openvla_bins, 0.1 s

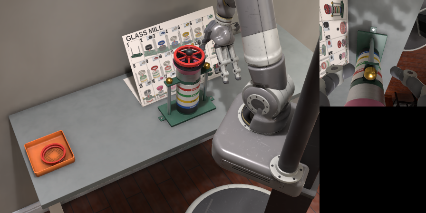R 193 -165 1558, -17 76 62, 56 60 -58, 66, tips 0 -46 172, 30 122 159, 0 44 174, -30 121 160. Base. Camera 1235, -2 -68 -73

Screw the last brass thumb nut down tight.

130 127 129 123 123 133 111 128 128 128 128 128 128 128 128 128 128 128 128 128 128 128
